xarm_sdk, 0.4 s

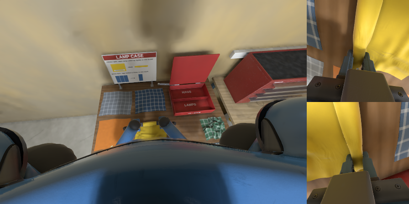R 334 -99 32, 26 0 -96, 96 0 26, 24. L 334 100 30, 27 -1 -96, -96 0 -27, 24. Base. Head -6 63. Camera 93 -7 920, 45 -5 -89, -10 -99 0
right.set_servo_cartesian([333.8, -98.6, 31.8, 164.7, -0.1, 90.2])
right.set_gripper_position(217)
left.set_servo_cartesian([334.3, 99.5, 30.4, -164.5, -0.5, -90.0])
left.set_gripper_position(216)
base.move(0.0, 0.0, 0.0)
head.move(-5.8, 62.9)

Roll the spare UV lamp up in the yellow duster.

right.set_servo_cartesian([332.1, -99.5, 30.2, 148.1, 0.1, 90.1])
right.set_gripper_position(173)
left.set_servo_cartesian([333.3, 99.9, 29.7, -148.1, -0.7, -89.8])
left.set_gripper_position(171)
base.move(-0.1, 0.0, 0.0)
